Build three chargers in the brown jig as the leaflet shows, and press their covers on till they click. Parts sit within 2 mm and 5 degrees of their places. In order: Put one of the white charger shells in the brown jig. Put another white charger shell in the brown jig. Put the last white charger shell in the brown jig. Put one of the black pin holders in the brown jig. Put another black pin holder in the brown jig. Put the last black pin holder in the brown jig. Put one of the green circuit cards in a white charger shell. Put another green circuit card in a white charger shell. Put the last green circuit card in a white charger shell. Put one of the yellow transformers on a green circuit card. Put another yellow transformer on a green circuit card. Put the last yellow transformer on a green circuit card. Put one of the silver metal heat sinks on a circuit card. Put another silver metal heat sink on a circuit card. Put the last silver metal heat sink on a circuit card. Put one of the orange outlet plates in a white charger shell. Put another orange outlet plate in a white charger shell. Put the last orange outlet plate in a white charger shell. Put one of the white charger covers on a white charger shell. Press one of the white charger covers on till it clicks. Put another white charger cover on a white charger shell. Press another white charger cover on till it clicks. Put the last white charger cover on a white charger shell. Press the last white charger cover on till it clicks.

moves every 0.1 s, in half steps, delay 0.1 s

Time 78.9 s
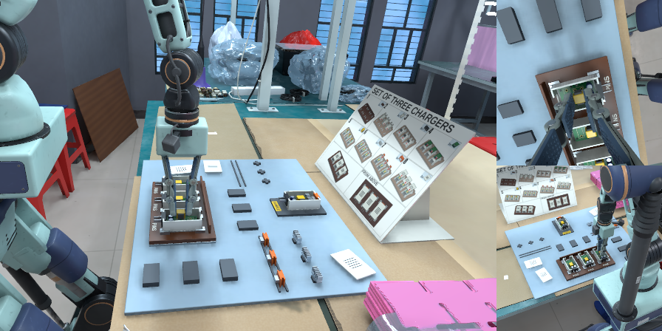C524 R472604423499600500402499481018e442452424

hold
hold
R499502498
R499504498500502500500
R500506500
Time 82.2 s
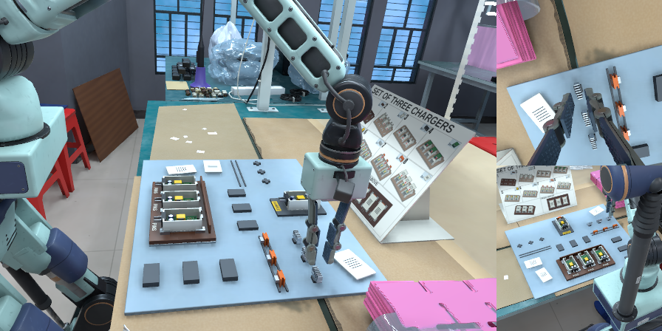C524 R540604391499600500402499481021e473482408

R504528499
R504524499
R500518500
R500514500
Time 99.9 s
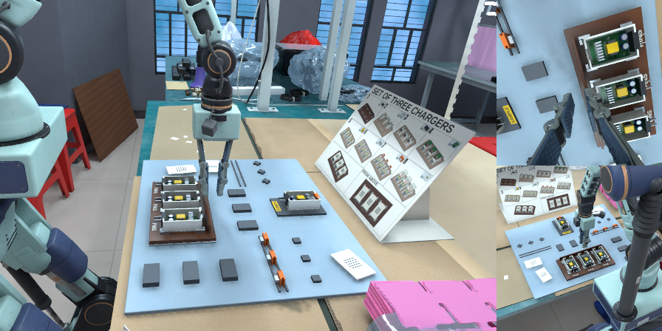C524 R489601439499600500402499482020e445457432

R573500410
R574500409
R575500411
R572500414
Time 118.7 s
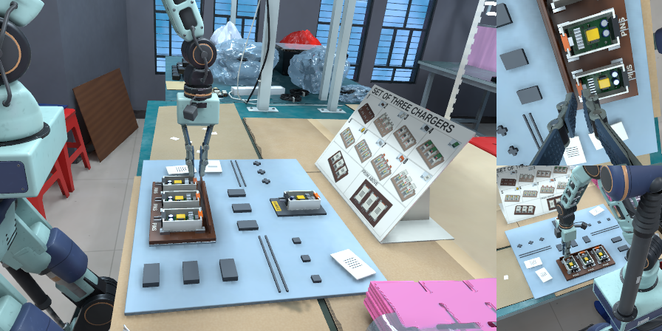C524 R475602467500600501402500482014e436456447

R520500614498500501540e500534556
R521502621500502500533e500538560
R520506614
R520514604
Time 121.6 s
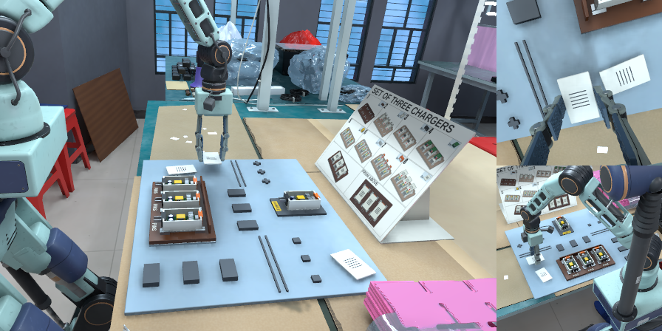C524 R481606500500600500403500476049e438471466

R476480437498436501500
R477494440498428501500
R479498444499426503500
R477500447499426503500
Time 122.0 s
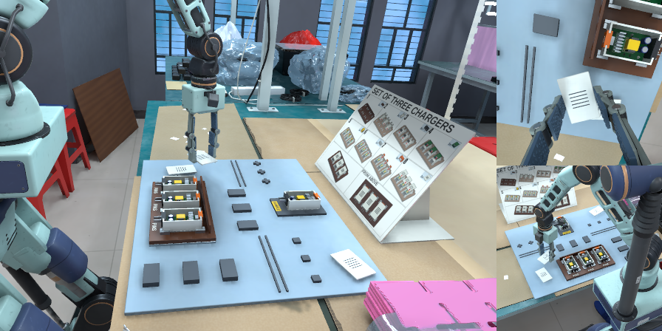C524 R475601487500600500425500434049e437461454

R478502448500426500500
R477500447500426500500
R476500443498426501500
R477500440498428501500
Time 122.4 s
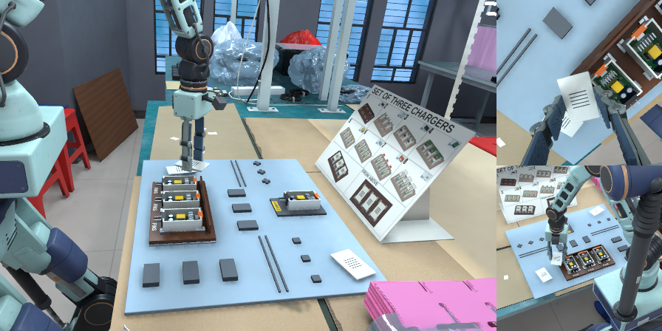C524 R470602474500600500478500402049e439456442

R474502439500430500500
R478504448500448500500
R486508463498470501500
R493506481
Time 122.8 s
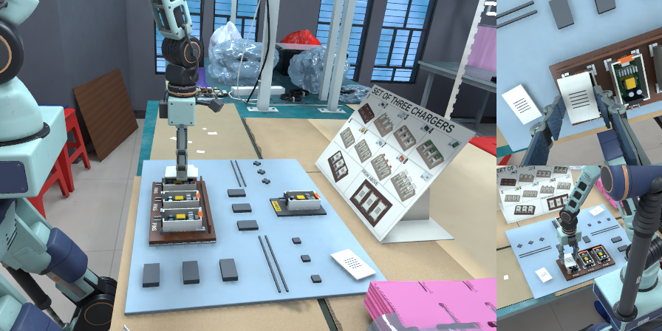C524 R466602463500600500516500401049e439454435

hold
R500500500500500500500
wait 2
R500502500
R500506500500498500500
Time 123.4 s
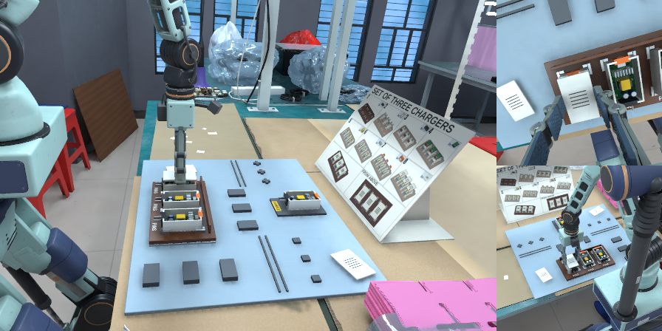C524 R465603462499600499518499402049e440454435

R500508500
R500508500
R500506500
R500506500500500500510
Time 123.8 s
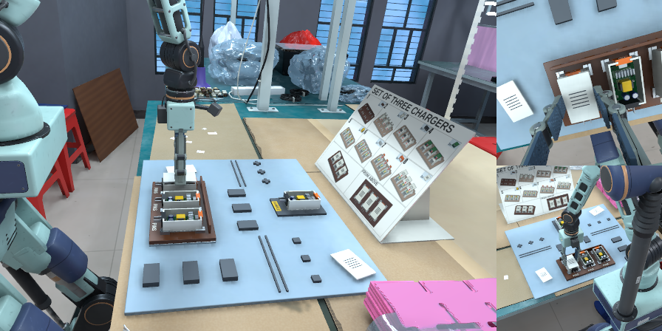C524 R465604462499600499519499402049e441455435

R500504500500500500509
hold
hold
R500498500
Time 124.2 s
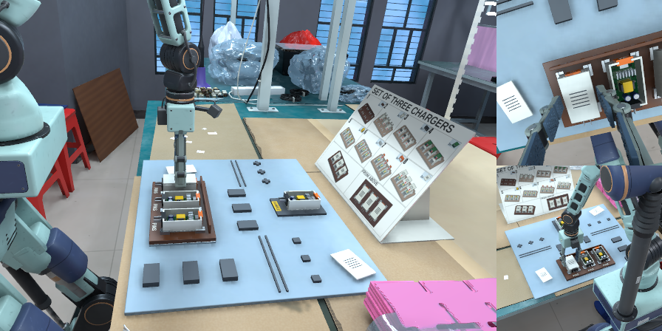C524 R465605462499600499519499402058e441455436

R500488500
R500480500
R499484498
R500494500
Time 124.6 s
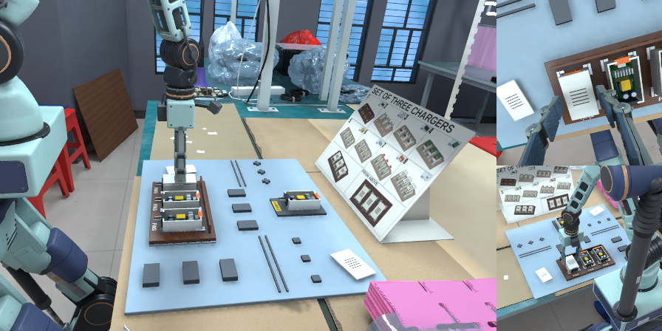C524 R465602462500600499519499402058e440454435

hold
R500500500500500500478
R500500500
hold
hold
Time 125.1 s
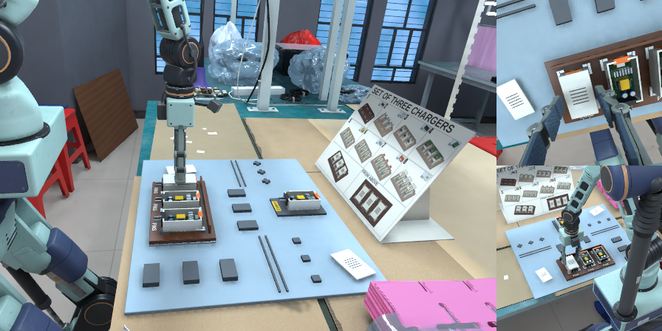C524 R465602461499600499519499402050e439453434

hold
hold
hold
R500504500
R500510500
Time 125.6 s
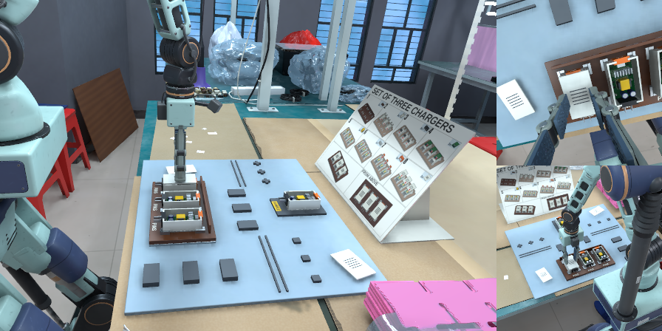C524 R465602462499600499519499402036e439453434

R500514500
R500516500
R500524500
R500530500
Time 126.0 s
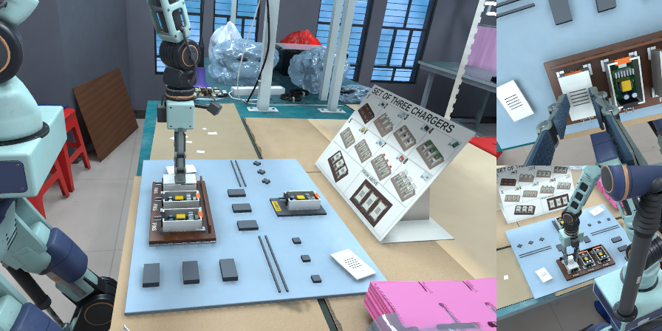C524 R465604462500600499519500402036e440454435

R500530500
R500528500
R500514500
R499500498
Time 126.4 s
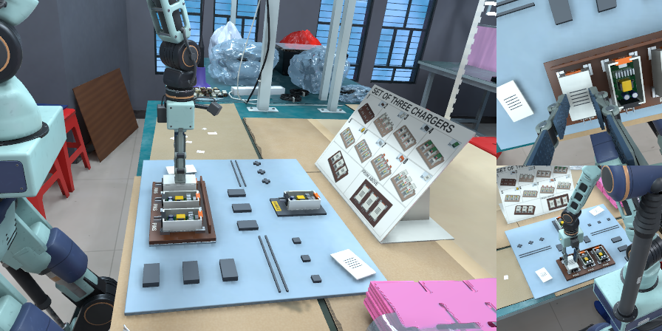C524 R465604462500600499519499402036e441455436

R499490498
R500482500
R500480500
R500488500
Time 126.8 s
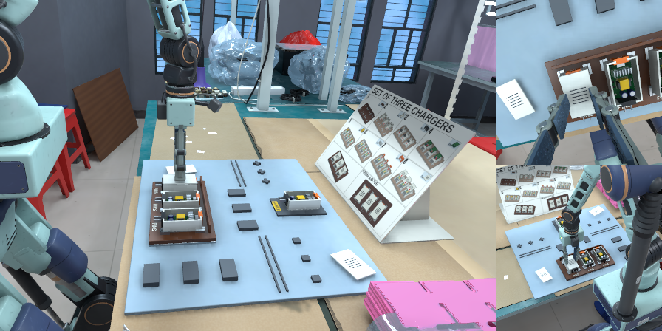C524 R465601462499600499519499402036e439453434

R500494500
hold
hold
hold
R499498515500500500528
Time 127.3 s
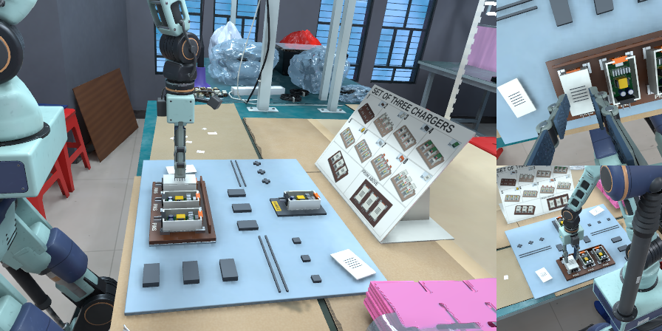C524 R465600462499600499519499402036e438452433

R497494536500498500500
R493494560500494500500
R490498579500490500500
R488502592500488500500e505520541
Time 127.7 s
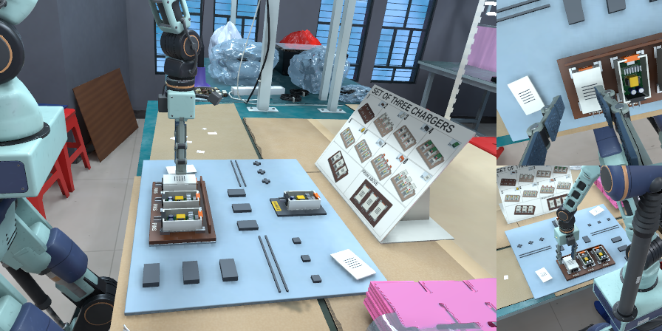C524 R465599469499600499521499402061e437453436

R486506597500486500500e509524546
R488518590500486500500
R491530576502488499500
R495538547502492499500
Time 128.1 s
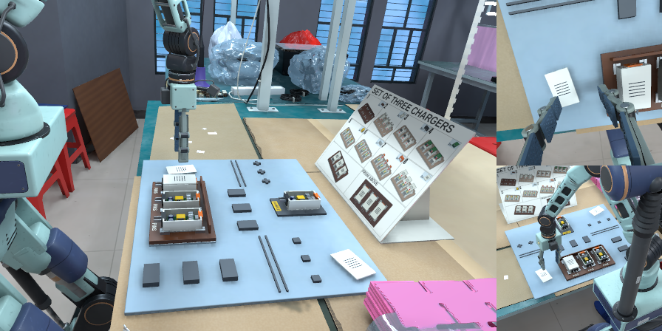C524 R462601489500600498531499405064e439458447

R499534520502496499500
R500520504
hold
hold
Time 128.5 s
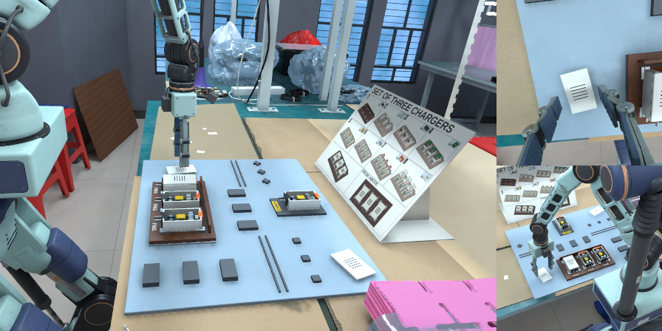C524 R461607495500600499535499406064e441463453

hold
hold
hold
R502512499
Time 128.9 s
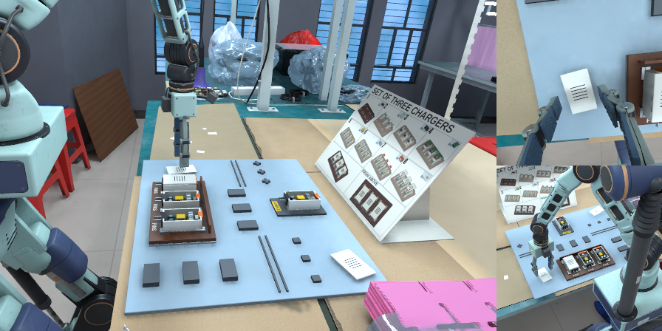C524 R461607495500600499535499406064e441463453

R502524499
R500530500
R500526500
R500520500
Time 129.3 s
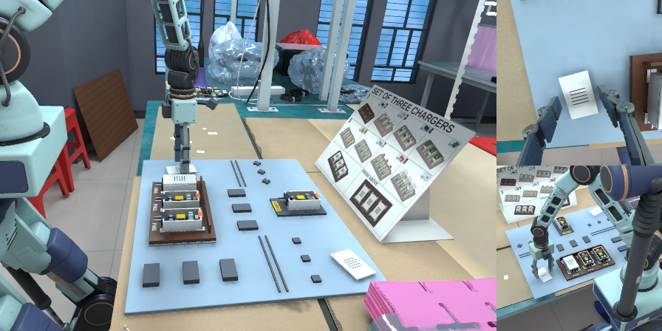C524 R461613495500600499535499406064e443467456

R500512500
R498506501
R498504501500500500479
hold
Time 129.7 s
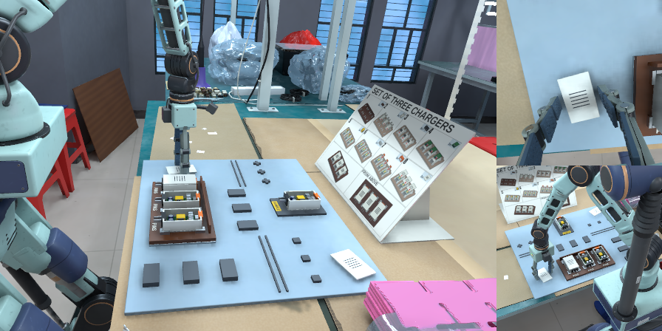C524 R461615495500600499535499406064e443468457

hold
hold
hold
hold
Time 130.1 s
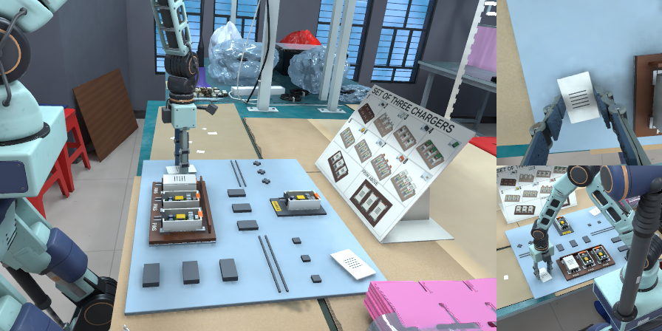C524 R461615495500600499535499406049e443468457

R502496499500500500492
R501476497
R501454491
R505440462500502500500
R510440425500504500500
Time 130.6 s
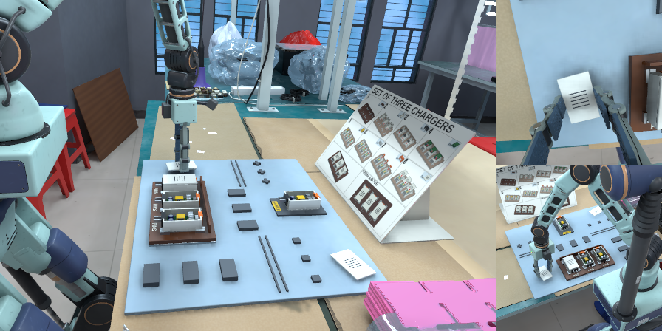C524 R461610494500600499535499406049e442465454

R516460397501508502500
R519482381499512503500
R518498380498512501500
R517500378497512499500
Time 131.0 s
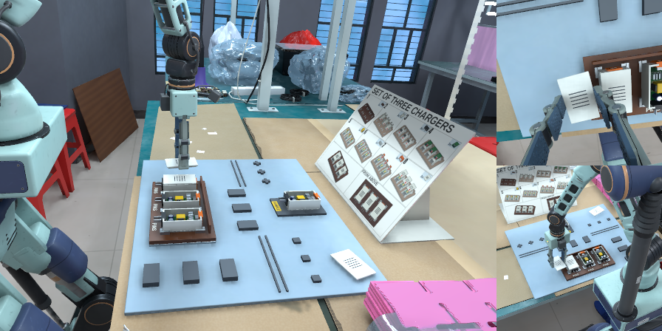C524 R465601471499600500528500404049e440454435

R518500380497512499500
R515502389498512501500
R511508417498508501500
R506512448
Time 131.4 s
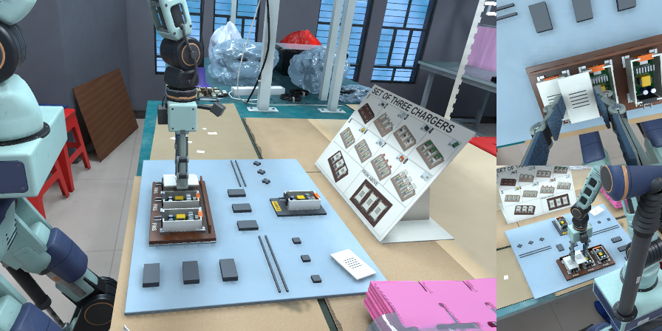C524 R468601446499600500520500402049e441452424

R505510479
R502504493
hold
hold
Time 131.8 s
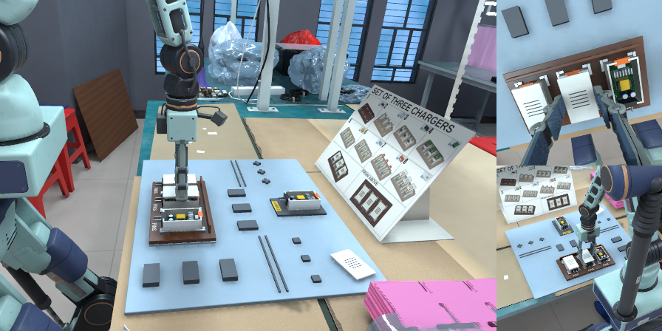C524 R469603442499600499519499402049e442452423

R501502502
R500506500
R500508500
R500506500
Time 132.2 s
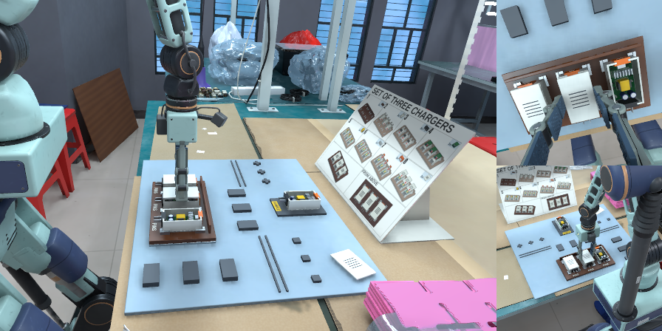C524 R469604442499600499519499402049e442452424

R501506502
R500506500500500500510
R500504500500500500509
hold
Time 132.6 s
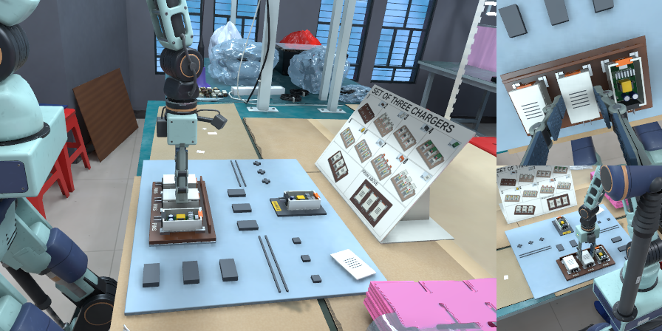C524 R469605442500600499519499402054e443453425

hold
R500498500
R499490498
R499482498
R500484500
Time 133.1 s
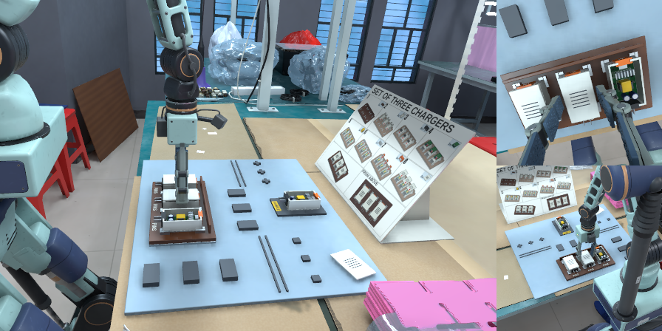C524 R469604442500600499519499402058e442452423

hold
hold
R500500500500500500478
hold
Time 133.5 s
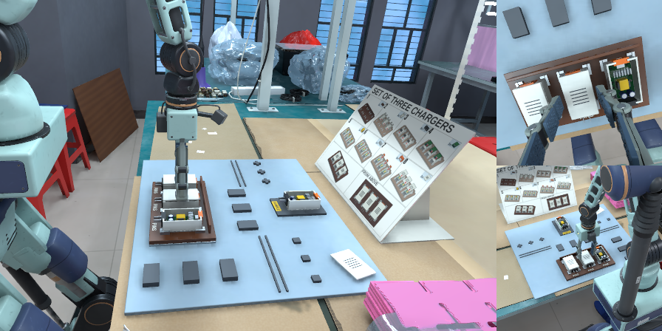C524 R469602442500600499519499402058e441452423

hold
hold
hold
hold
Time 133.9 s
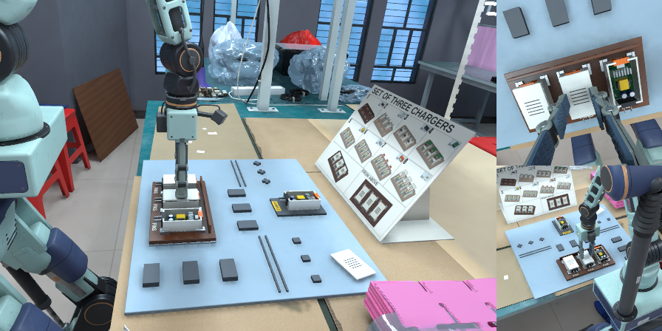C524 R469602442500600499519499402036e441452423

hold
R500504500
R500508500
R500514500
R500518500
R500524500
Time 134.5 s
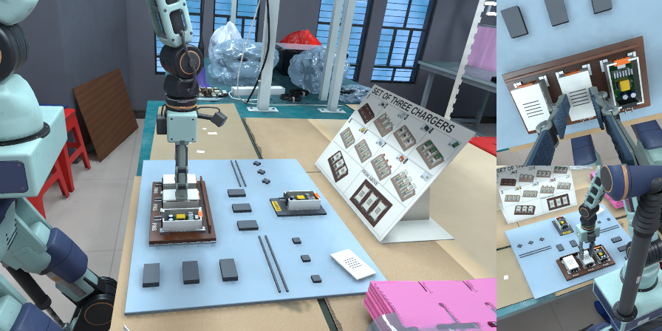C524 R469603442500600499519499402036e442452424

R500530500
R500530500
R500528500
R500514500
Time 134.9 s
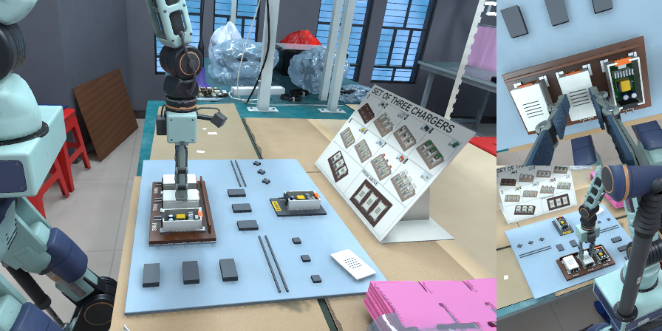C524 R469604442500600499519499402037e443453424

R499500498
R500490500
R500482500
R500482500
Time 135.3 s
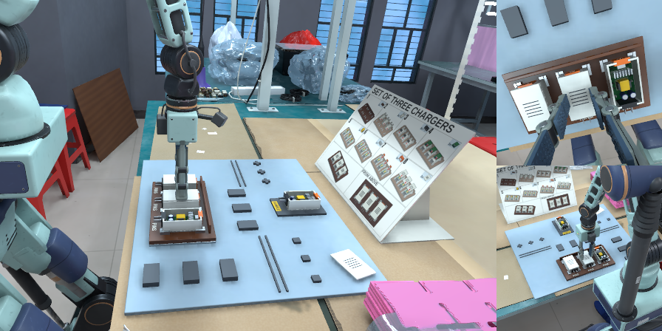C524 R469602442500600499519499402036e441451423

R500488500
R500494500
hold
hold
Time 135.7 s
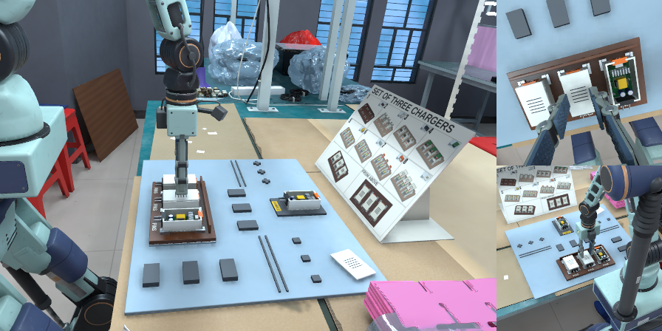C524 R469600442500600499519499402036e439450422

hold
R500512500
R500524500
R501526502
